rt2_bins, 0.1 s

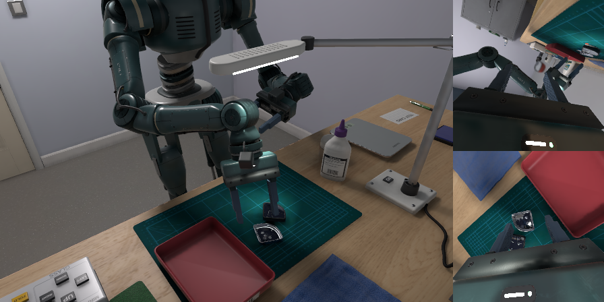R 639 -287 66, 39 -15 -91, -50 -86 -7, 66. L 442 -93 138, -3 -97 -23, 98 1 -17, 66. Camera 963 -658 535, -63 56 -54, 68 73 -3

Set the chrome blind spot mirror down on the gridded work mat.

0 134 131 123 127 134 123 102 129 123 125 130 129 126 102
